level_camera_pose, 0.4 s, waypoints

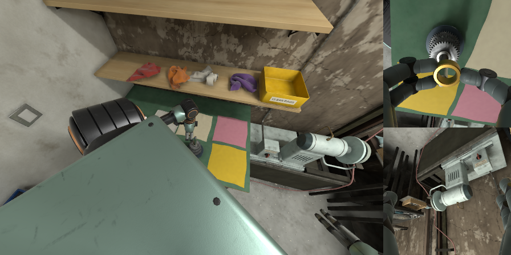R 491 527 -73, 42 82 38, -66 -1 75, 126, tips 0 -75 146, 12 74 147, -12 74 147. L -10 673 381, 0 100 -1, 7 1 100, 24, tips 0 22 129, 12 -19 130, -12 -19 130. Base. Head 49 57. Camera 1691, 0 84 54, 100 0 0
R623632232542582538434499575126t500500500i500500500m500500500 L497668345500600499507501600024t500500500i500500500m500500500 B500500500 E500500

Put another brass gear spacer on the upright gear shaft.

L505670343500600499507501600009t500495498i500503499m500505497 E499500
